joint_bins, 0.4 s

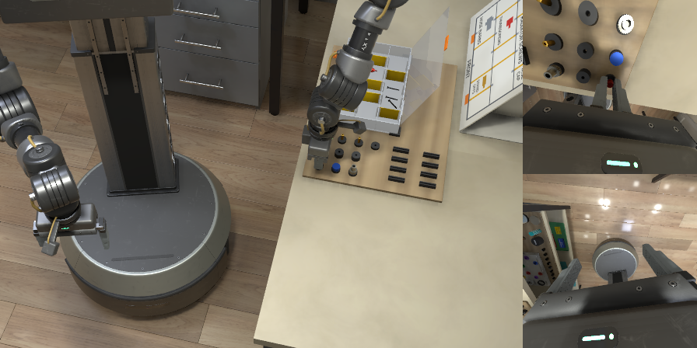R joints 25 -10 -26 86 7 -113 21, 519 -52 156, 0 0 -100, 0 -100 0, 110. L joints 32 74 -86 105 -40 -25 1, 258 494 31, 0 0 -100, 95 -30 0, 11. Torso joints 890. Base. Camera 1341 258 1554, -57 5 -82, 8 100 1

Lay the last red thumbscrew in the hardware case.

128 128 128 128 128 128 128 255 132 134 131 138 120 127 133 0 128 128 128 128
